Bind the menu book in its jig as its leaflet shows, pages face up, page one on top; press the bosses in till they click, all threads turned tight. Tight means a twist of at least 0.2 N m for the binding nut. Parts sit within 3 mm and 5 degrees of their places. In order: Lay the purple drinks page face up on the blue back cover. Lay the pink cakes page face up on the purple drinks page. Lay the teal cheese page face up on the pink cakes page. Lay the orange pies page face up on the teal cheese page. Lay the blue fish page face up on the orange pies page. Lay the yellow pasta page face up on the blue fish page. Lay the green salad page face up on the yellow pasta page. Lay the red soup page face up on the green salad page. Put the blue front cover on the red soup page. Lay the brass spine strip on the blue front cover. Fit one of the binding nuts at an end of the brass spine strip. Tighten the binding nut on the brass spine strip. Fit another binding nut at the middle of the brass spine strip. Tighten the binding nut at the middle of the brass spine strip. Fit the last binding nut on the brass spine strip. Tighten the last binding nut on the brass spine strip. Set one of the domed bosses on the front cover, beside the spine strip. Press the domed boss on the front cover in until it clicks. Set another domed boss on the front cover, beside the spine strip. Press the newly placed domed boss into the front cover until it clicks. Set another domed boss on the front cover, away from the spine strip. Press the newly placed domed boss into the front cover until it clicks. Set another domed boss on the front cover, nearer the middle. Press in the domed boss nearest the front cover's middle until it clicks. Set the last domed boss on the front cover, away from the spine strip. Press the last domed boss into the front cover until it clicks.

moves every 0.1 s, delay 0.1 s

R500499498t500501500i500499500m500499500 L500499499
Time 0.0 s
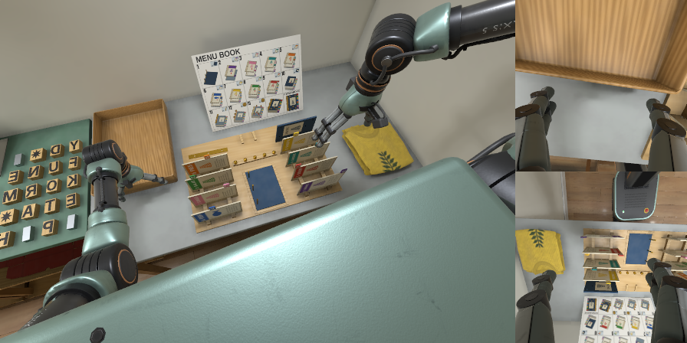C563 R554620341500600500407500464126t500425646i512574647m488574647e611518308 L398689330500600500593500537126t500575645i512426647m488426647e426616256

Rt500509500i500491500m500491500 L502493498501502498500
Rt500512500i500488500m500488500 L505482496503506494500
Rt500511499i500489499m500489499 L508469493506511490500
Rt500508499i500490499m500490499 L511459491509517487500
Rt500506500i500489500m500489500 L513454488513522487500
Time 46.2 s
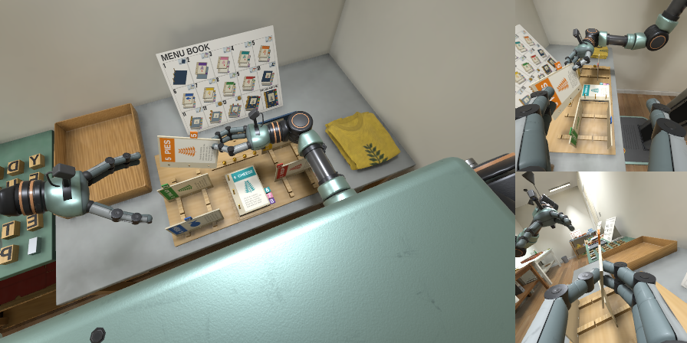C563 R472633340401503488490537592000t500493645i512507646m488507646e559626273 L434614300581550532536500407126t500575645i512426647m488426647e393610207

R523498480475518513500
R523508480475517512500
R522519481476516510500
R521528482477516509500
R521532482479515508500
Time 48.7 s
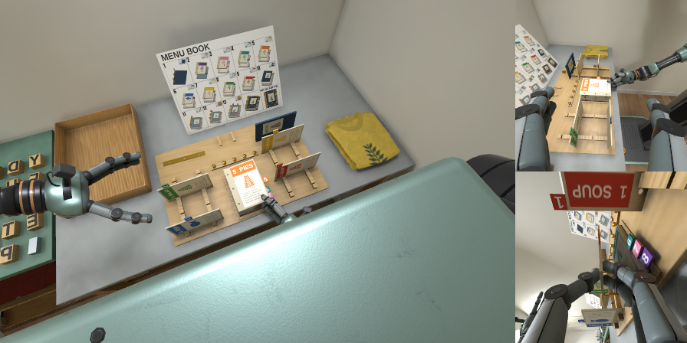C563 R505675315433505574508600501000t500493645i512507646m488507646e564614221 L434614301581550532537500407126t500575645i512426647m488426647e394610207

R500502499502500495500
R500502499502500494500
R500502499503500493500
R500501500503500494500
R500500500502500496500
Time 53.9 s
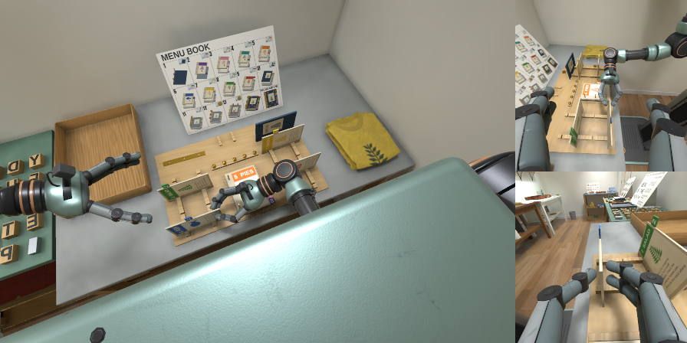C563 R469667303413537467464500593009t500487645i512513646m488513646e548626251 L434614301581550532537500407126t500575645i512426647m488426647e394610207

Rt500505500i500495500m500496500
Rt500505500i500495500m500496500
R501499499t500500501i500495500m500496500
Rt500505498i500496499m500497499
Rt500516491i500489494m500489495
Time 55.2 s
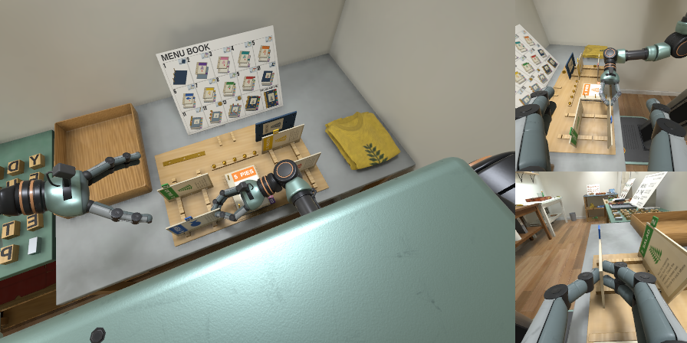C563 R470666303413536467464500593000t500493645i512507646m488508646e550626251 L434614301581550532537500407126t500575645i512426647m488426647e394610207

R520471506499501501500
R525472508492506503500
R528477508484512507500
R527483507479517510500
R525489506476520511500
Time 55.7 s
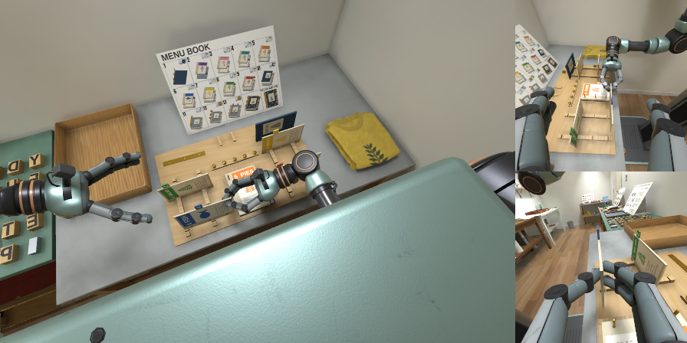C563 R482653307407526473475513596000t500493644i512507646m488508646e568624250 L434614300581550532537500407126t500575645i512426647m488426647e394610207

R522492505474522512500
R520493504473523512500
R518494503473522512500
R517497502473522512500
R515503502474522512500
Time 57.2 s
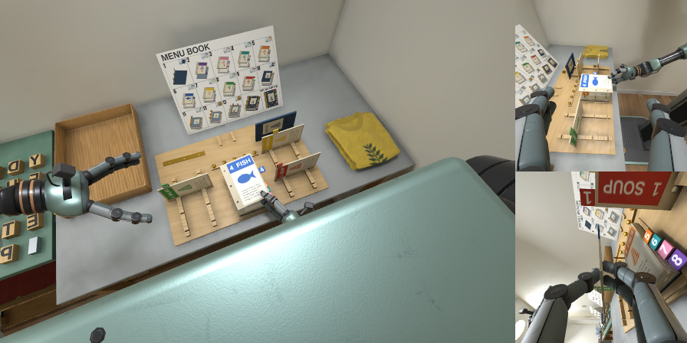C563 R505669315432503573506600502000t500493644i512507646m488508646e565613219 L434614301581550532537500407126t500575645i512426647m488426647e394610208

R501507501
hold
hold
hold
R500502499499501500500
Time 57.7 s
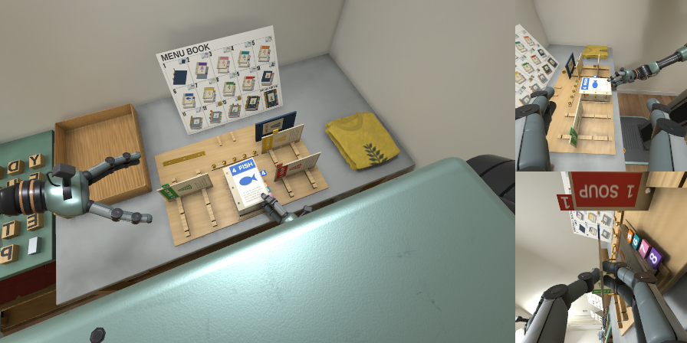C563 R505673315433504574506600500000t500493644i512507646m488508646e565613220 L434614301581550532537500407126t500575645i512426647m488426647e394610207

R500506499
R501506500500501499500t500526484i500479488
R501504500501500498500
R500502500502500497500
R500501499502500496500
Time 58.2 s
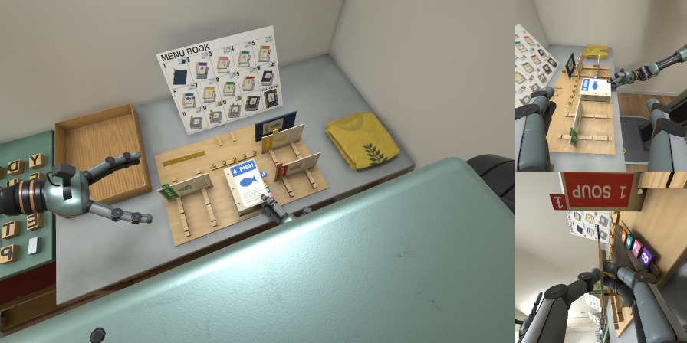C563 R505675315434505575509600501000t500493645i512507646m488508646e564614221 L434614301581550532537500407126t500575645i512426647m488426647e394610207

R500501499502500494500
R500500499502500493500
R500500500503500493500
R500500499503500494500
hold
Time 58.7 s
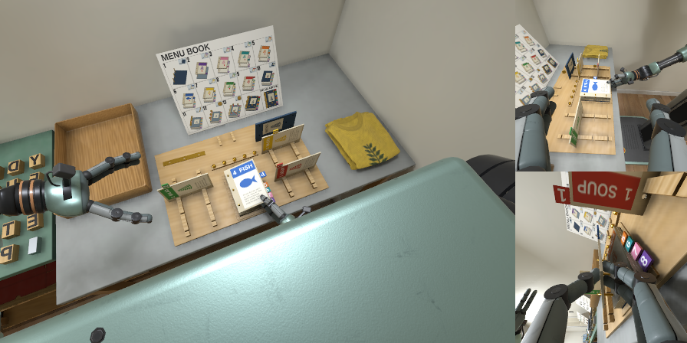C563 R504676315435510575521598505000t500493645i512507646m488508646e563613219 L434614301581550532537500407126t500575645i512426647m488426647e394610207

hold
hold
R501499500t500514493i500489495m500489495
R501498500t500501500i500499500m500499500
R501497499t500499500i500501500m500501500
R503496497t500498500i500502500m500502500
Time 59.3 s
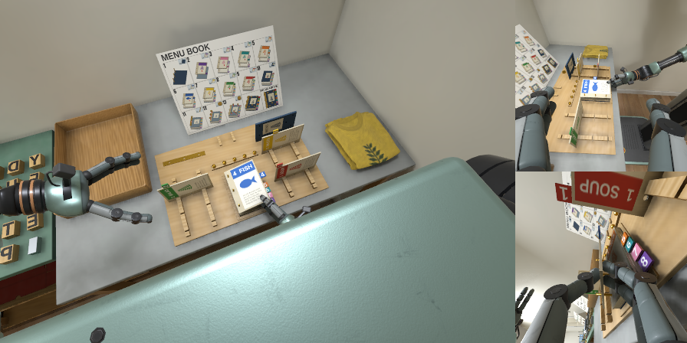C563 R504675314435510575521598505000t500491645i512509647m488509646e563613219 L434614301581550532537500407126t500575645i512426647m488426647e394610207

R509496490t500497499i500503499m500503499
R516496484501499499500t500494500i500506500m500506500
R522493486503496498500t500493500m500506500
R524489495506491496500i500504500m500504501
R523484510510485492500
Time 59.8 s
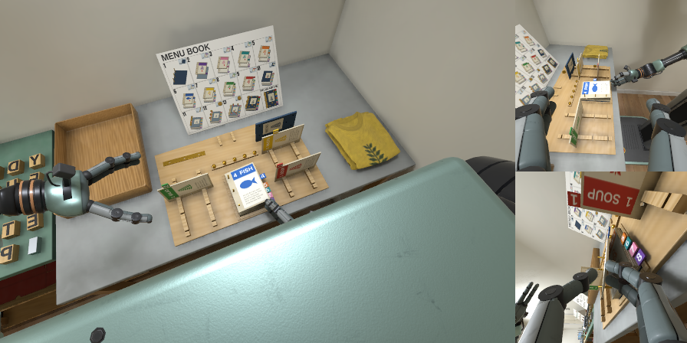C563 R511673309432510572523597509014t500484645i512515647m488515646e573609217 L434614301581550532537500407126t500575645i512426647m488426647e394611208

R521481522513480489500
R521479529515478488500
R520479530515478488500
R520478530515477488500
R519478529515477488500
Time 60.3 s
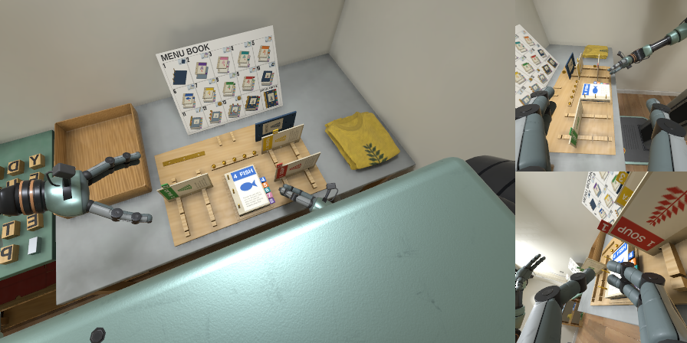C563 R522662321411512544532584543017t500483645i512516646m488516647e601606240 L434614301581550532537500407126t500575645i512426647m488426647e393610207

R517479529515478488500
R517479530515478488500
R516479531516478488500
R515479532516478488500
R513480532515478488500
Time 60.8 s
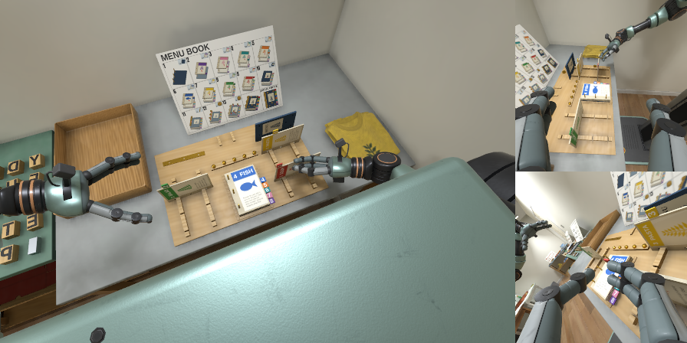C563 R531652337404526509523560577017t500483645i512516646m488516647e613598268 L434614301581550532537500407126t500575645i512426647m488426647e393610207

R511480533516478488500
R509484534516479488500
R507488537517479487500
R506494538517480487500
R506500539518480487500
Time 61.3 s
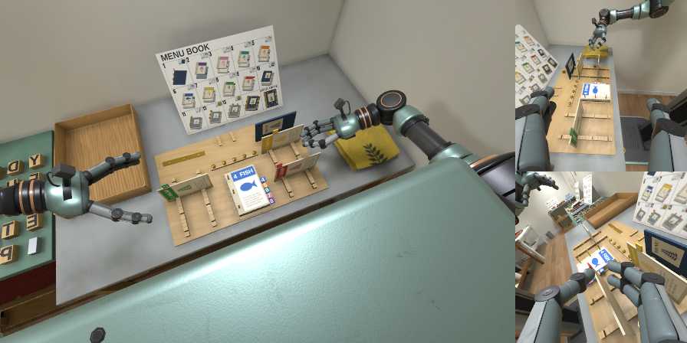C563 R537644355414549483499531595017t500483645i512516646m488516647e603602291 L434614300581550532537500407126t500575645i512426647m488426647e393610207

R506507539518481486500
R505513538517482486500
R505517536516483486500
R503521533515485486500
R498526521511490490500
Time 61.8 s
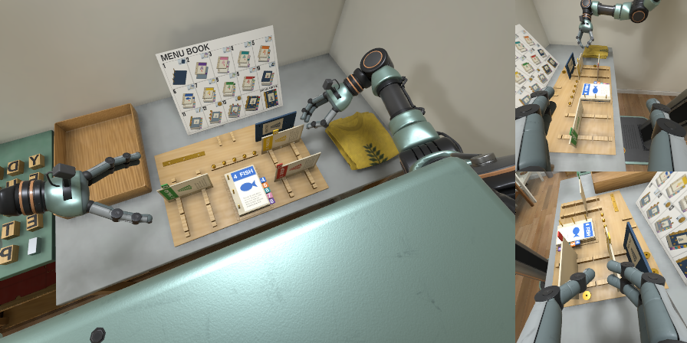C563 R541651376437574476471505595017t500483645i512516646m488516647e581603311 L434614300581550532537500407126t500575645i512426647m488426647e393610206

R492530507506495495500
R491528498503498498500
R492522495
R494513496
R498505498
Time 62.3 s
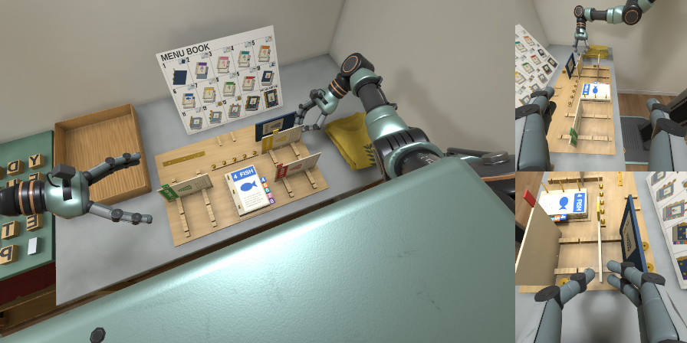C563 R537665379444579478464500593017t500483645i512516646m488516647e574605313 L434614300581550532537500407126t500575645i512426647m488426647e393610206

hold
hold
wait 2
R500498499
R500498498
hold
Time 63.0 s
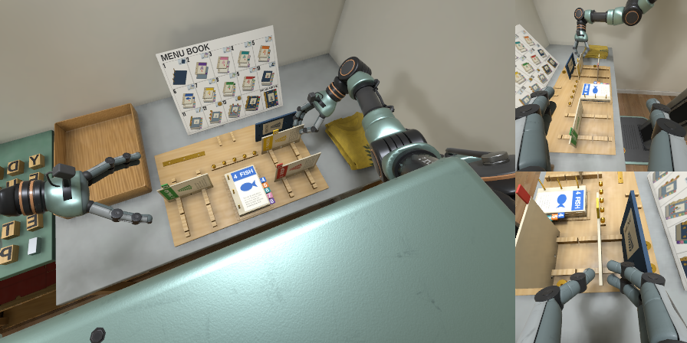C563 R537665379444580478464500593017t500483645i512516646m488516647e574606313 L434614300581550532537500407126t500575645i512426647m488426647e393610206

hold
hold
Rt500504500i500496500m500495500
R500500499500501500500
Rt500504500i500496500m500495500
R500499499t500504500i500495500m500495500
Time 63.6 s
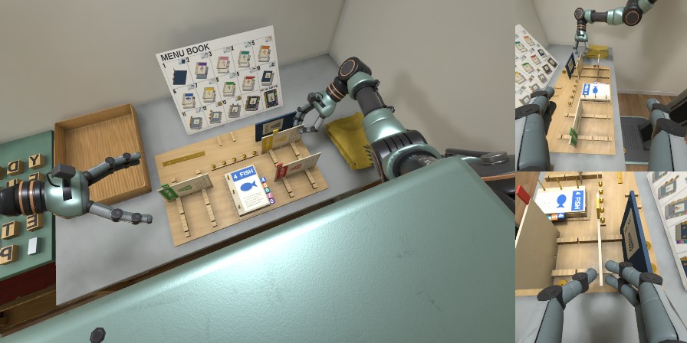C563 R537666378444580478465500594009t500486645i512513646m488512647e574606312 L434614300581550532537500407126t500575645i512426647m488426647e393610206

Rt500504500m500495500
Rt500504500i500495500m500495500
Rt500504500i500495500m500495500
Rt500499500i500495500m500499499
Rt500505497i500497498m500494497
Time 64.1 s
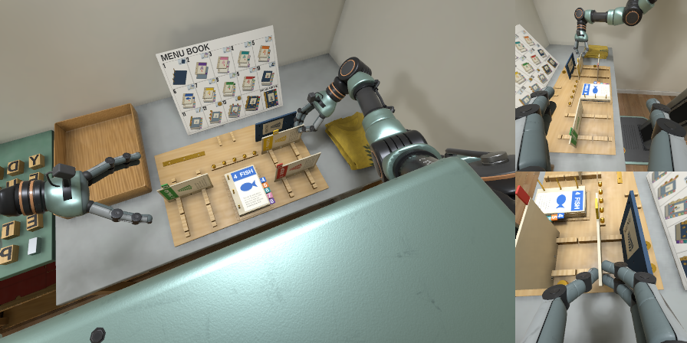C563 R537666379444580479465500594001t500489646i512507647m488508648e574606312 L434614300581550532537500407126t500575645i512426647m488426647e393610206

Rt500517491i500489494m500486493
Rt500527484i500483490m500480489
Rt500527483i500481489m500478488
Rt500526484
hold
R500498499
R500492499
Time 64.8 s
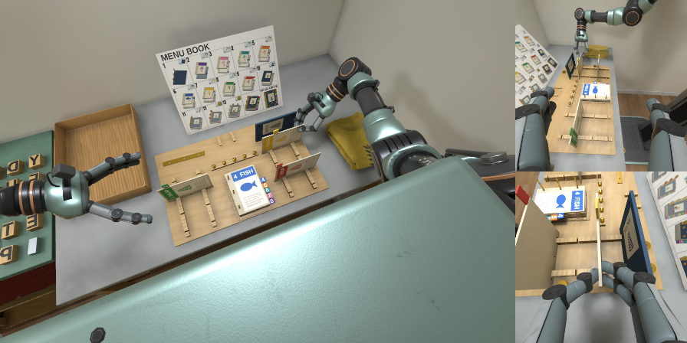C563 R537666378443580479465500594000t500491644i512506646m488506646e574606312 L434614300581550532537500407126t500575645i512426647m488426647e393610206

R500484499
R501473498
R500464497499501501500
R496460490494505504500
R492461481489510507500
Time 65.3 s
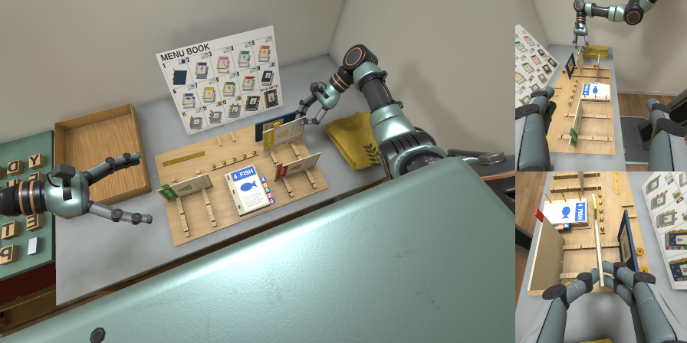C563 R536651377441578478468502595000t500492644i512506646m488506646e579605310 L434614300581550532536500407126t500575645i512426647m488426647e393610206

R489466473484513509500
R487472469482515510500
R485476467480517511500
R485479466480517512500
R484481464480517512500
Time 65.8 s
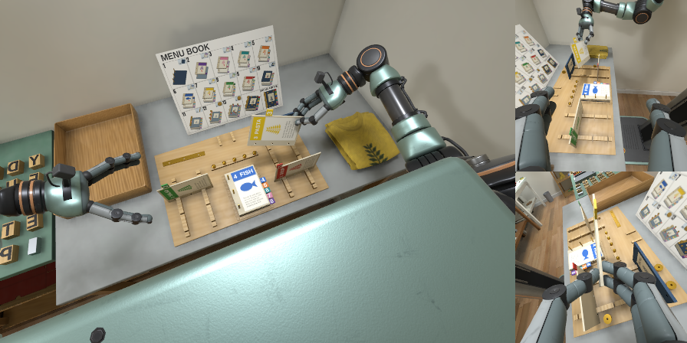C563 R528636361422558475493530595000t500492644i512506646m488506646e594605298 L434614300581550532536500407126t500575645i512426647m488426647e393610206

R484485463480516511500
R483490461479516511500
R482497461479516511500
R483507463479517510500
R485517466478517510500
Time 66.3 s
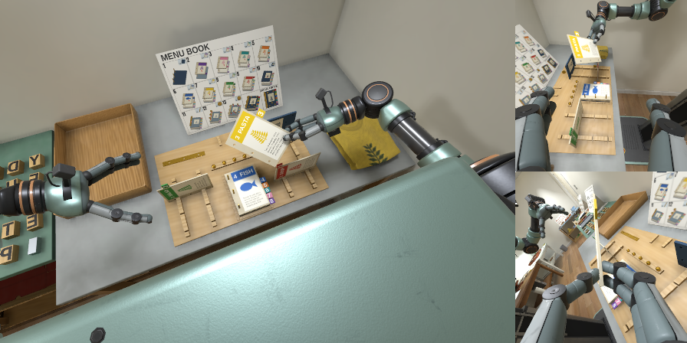C563 R518633341407534484511564576000t500492644i512506646m488506646e607602280 L434614300581550532536500407126t500575645i512426647m488426647e393610207

R486524469478516510500
R487528470478516510500
R488531472478516509500
R489533474479516508500
R489534475479516508500
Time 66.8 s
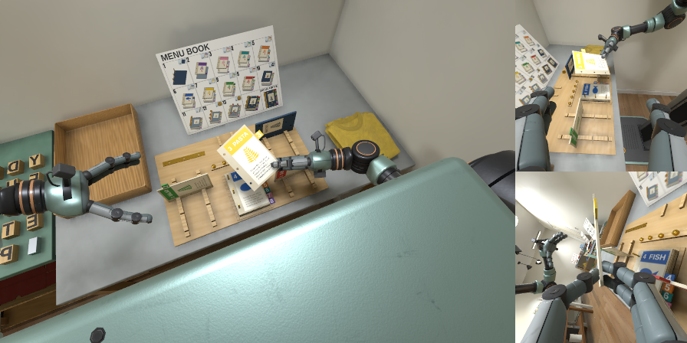C563 R511648327401514505515591539000t500492644i512506646m488506646e599611257 L434614301581550532537500407126t500575645i512426647m488426647e393610207

R489535476479516508500
R490537478479515508500
R491538479481514507500
R494534486487509505500
R497529492493505503500
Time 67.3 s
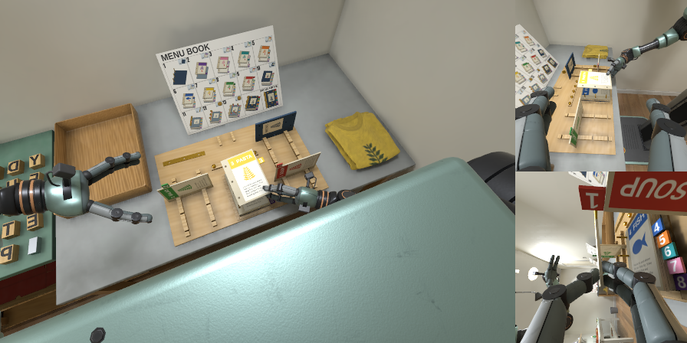C563 R506667317404506527507600503000t500492644i512506646m488506646e583617241 L434614301581550532537500407126t500575645i512426647m488426647e394611207

R500517497
R501507500
hold
hold
hold
R500503499499499496500
